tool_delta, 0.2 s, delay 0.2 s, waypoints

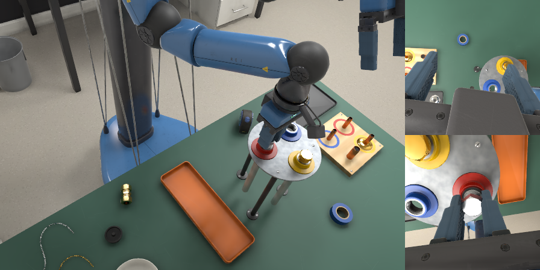R 224 570 435, 0 100 0, -79 0 -62, 27. L 410 368 506, 29 82 -49, -85 -1 -52, 94. Base. Camera 859, 9 79 60, 99 -12 0

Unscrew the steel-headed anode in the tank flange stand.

R499500500500500500512 L500500500 B500500500
